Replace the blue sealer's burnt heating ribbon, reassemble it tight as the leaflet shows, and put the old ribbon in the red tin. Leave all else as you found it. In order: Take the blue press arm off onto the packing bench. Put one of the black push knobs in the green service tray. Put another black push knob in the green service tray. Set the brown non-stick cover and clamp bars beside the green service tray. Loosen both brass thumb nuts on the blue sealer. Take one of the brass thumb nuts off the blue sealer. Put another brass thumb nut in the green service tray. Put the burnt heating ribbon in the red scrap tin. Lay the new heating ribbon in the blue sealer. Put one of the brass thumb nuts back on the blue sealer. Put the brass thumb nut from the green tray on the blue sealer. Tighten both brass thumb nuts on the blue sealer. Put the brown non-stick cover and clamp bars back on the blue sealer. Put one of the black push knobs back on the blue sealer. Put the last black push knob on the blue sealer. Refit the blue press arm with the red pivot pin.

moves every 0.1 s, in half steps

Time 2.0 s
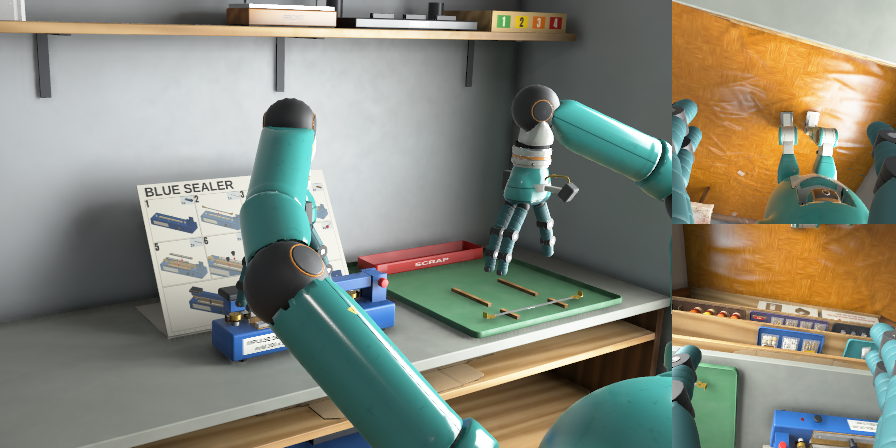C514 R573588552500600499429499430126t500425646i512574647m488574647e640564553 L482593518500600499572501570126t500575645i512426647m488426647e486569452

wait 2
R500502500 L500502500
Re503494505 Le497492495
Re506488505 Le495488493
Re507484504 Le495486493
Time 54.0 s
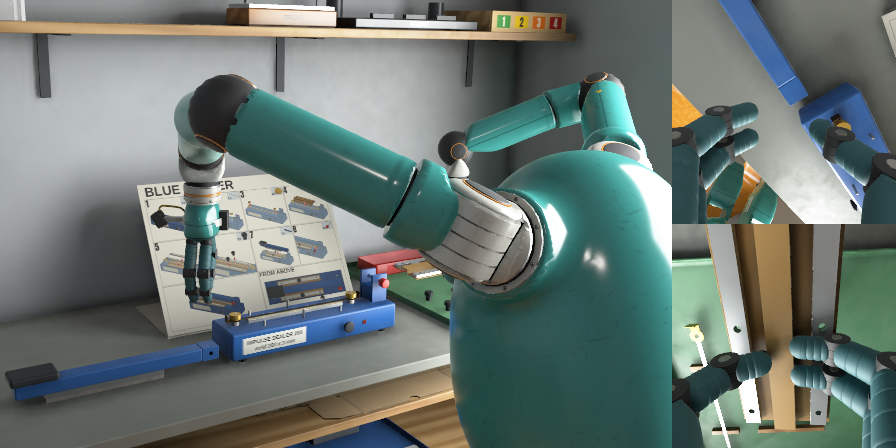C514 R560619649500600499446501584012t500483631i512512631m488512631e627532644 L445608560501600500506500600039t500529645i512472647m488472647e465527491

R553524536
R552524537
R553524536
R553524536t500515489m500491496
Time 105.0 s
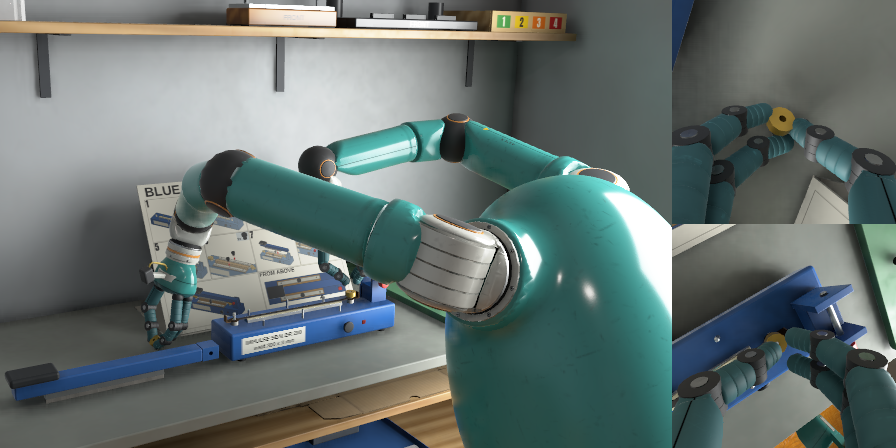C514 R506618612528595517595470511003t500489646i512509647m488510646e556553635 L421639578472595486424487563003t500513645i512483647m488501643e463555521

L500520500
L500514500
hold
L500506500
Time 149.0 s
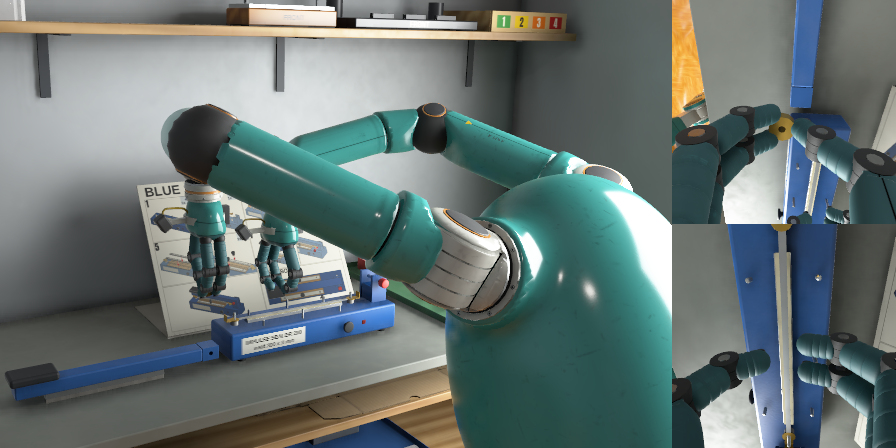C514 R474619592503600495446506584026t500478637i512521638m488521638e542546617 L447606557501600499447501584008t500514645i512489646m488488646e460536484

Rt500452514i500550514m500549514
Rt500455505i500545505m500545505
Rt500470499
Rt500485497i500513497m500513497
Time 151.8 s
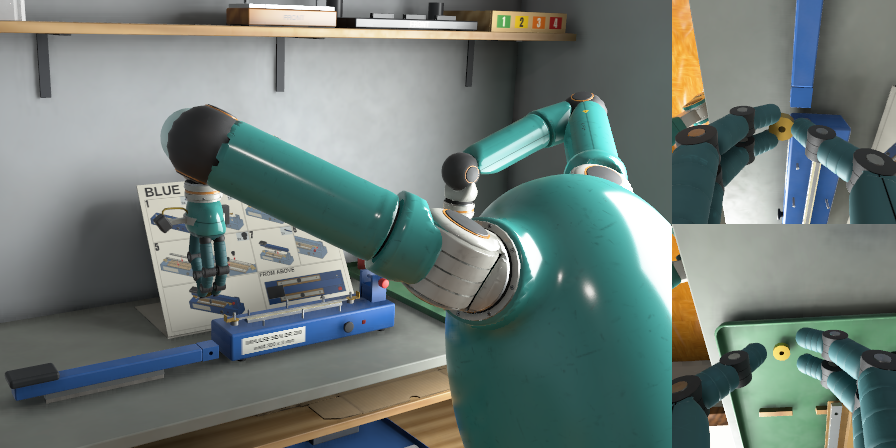C514 R559626619500600499447501585020t500479644i512517645m488517645e621542648 L446606557501600499447501584008t500514645i512489646m488488646e460536484

R551544516t500501500i500501500m500501500e547518493
R539534514501500499500t500498501i500504501m500504501e532506493
R519518507t500499501e516502497
hold
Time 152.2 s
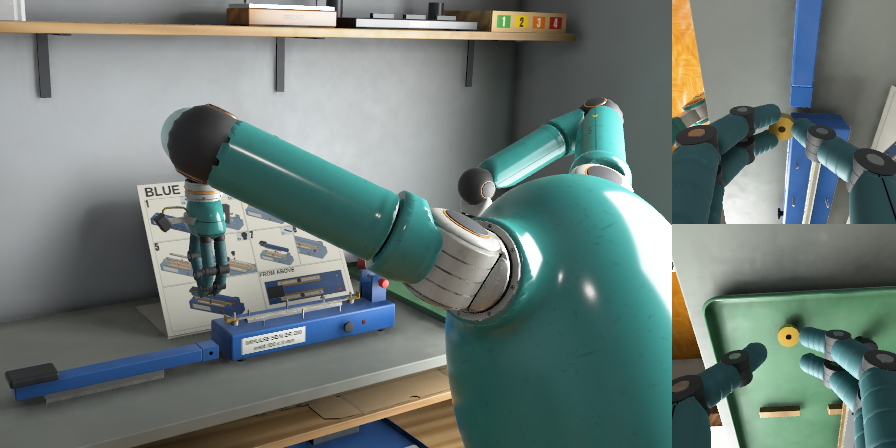C514 R566633621501600500447501585025t500478645i512520646m488520646e629544647 L447606557501600499447501584008t500514645i512489646m488488646e460536484

hold
hold
R500500500
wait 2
R499512501t500502500i500499500m500499500
R499526501t500506498i500496499m500496499
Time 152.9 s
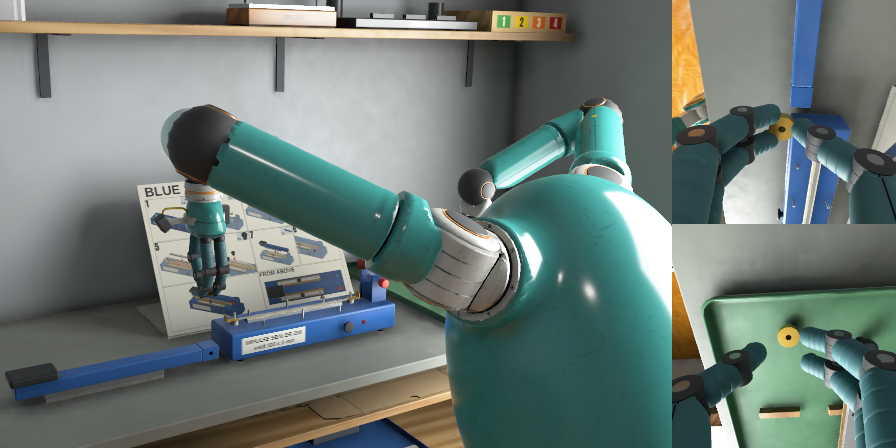C514 R566633621501600500447501585025t500478645i512520646m488521646e628544648 L447606557501600499447501584008t500514645i512489646m488488646e460536484

R499530501t500502500i500498500m500498500
R500526503i500500501m500500501
R499520501t500498501i500501501m500501501
R500516500i500501500m500501500
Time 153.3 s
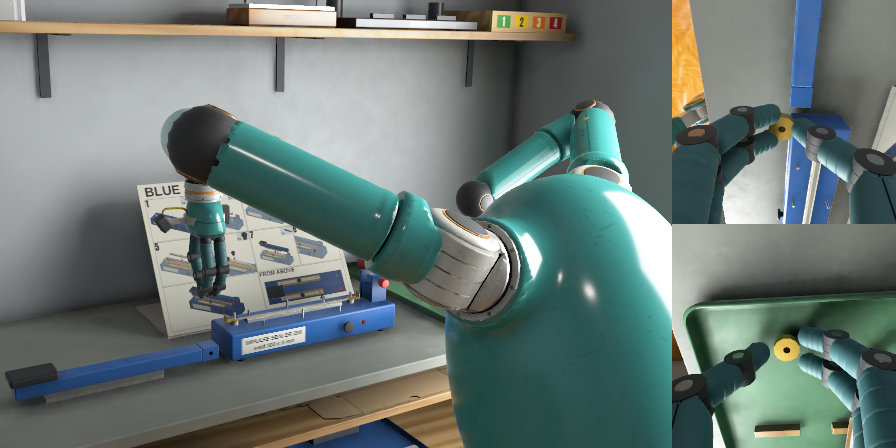C514 R566639621501600500447501585022t500480645i512519647m488519647e625546649 L447606557501600499447501584008t500514645i512489646m488488646e460536484

hold
hold
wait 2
Rt500504500i500496500m500495500
hold
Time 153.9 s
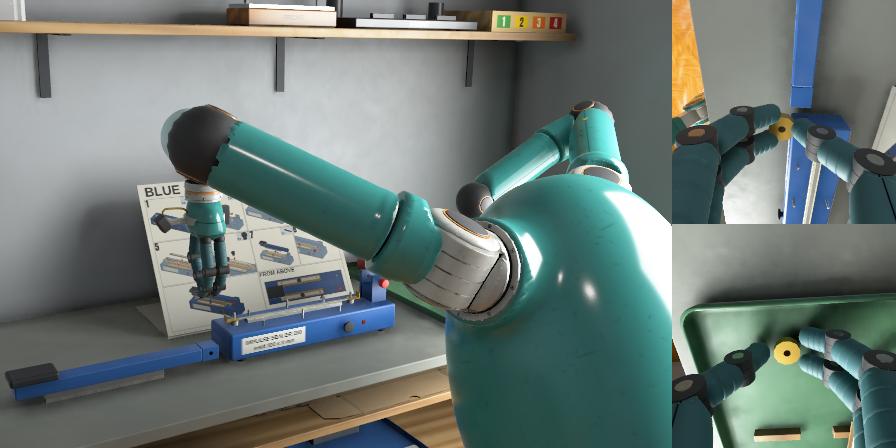C514 R566640621501600500447501585022t500480645i512520646m488519646e625546649 L447606557501600499447501584008t500514645i512489646m488488646e460536484

hold
Rt500505500i500495500m500495500
Ri500496500m500495500
Rt500505500i500496500m500495500
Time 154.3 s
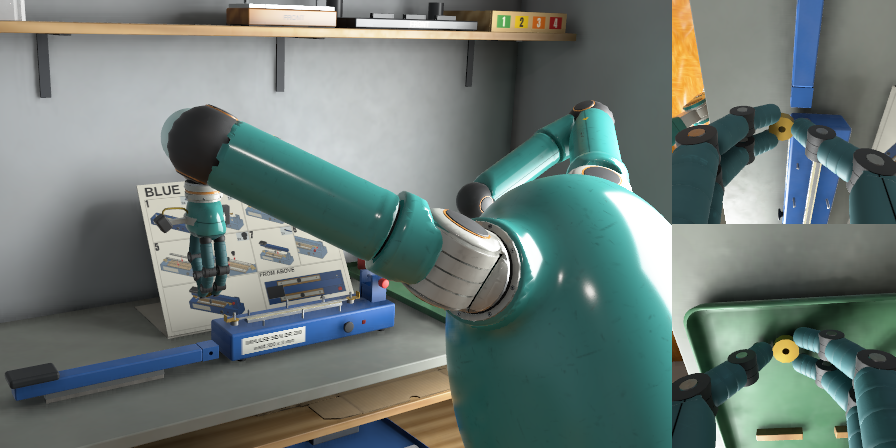C514 R566640621501600499447501585014t500483646i512515647m488513647e625546649 L447606557501600499447501584008t500514645i512489646m488488646e460536484

Rt500501500i500495500m500495500
Rt500505498i500497499m500497499
R498506504t500513494i500492496m500492496
Rt500521490i500487494m500487493
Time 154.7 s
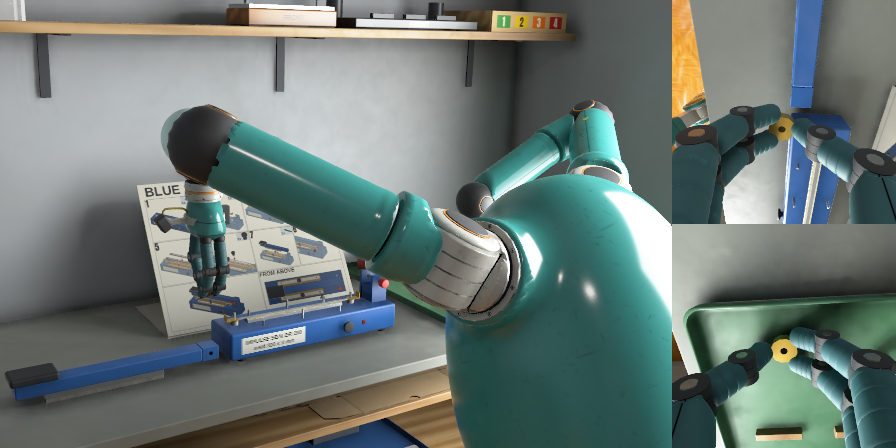C514 R566640621501600499447501585011t500483645i512512646m488510646e625546649 L447606557501600499447501584008t500514645i512489646m488488646e460536484

Rt500522490i500486494m500486494
Rm500487494
hold
Rt500519491
hold
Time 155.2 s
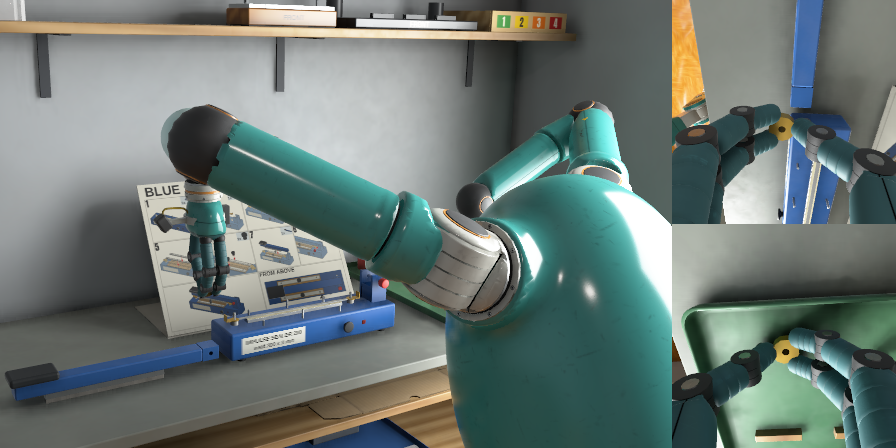C514 R566640621501600499447501585008t500486644i512512646m488510646e625546649 L447606557501600499447501584008t500514645i512489646m488488646e460536484

R500496503
R500486503
R493468498500498500500
R483450496500494500500
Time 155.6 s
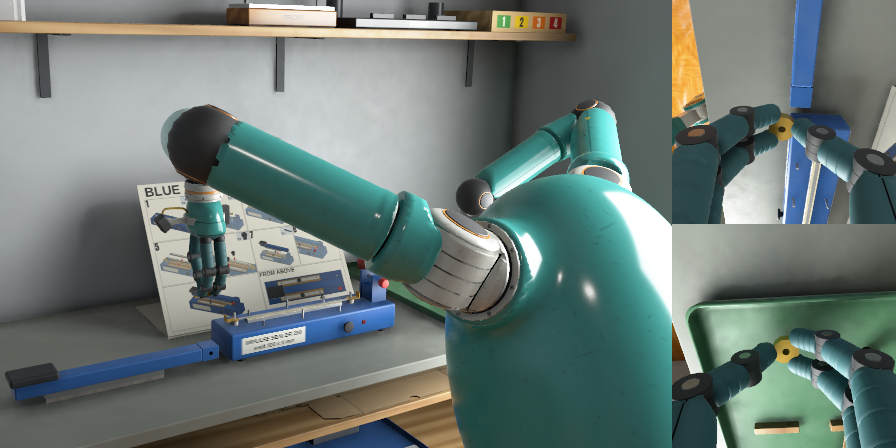C514 R565637621501600500446501584008t500486644i512512646m488510646e626545649 L447606557501600499447501584008t500514645i512489646m488488646e460536484

R462442493500490500500e478470496
R437442489500482500500
R419442487500476500500
R414442485500476500500
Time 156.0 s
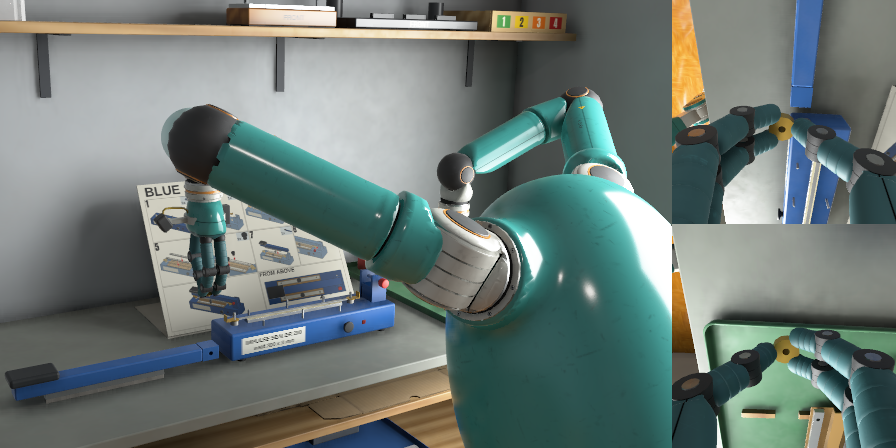C514 R553624619500600500436501577008t500486644i512512646m488510646e616538648 L447606557501600499446501584008t500514645i512489646m488488646e460536484

R417444485500476500500
R417446485500476500500
R412454485500474500500e419472481 L504504510500492500500
R408470483500472500500e412480479 L510510526500480500500
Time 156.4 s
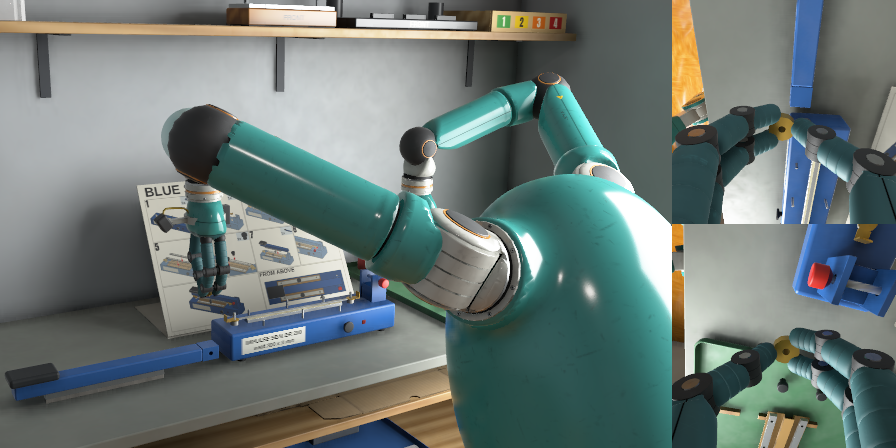C514 R534612616501600500423501564008t500486644i512512646m488510646e599532645 L447607557501600499444501583008t500514645i512489646m488488646e460536485

R402484483500472500500e408490477 L517520546500464500500
R399494483500472500500 L526526568500446500500
R410514483500474500500 L531538577500438500500
R428534489499478501500t500518492i500485494m500486494 L529538578500440500500
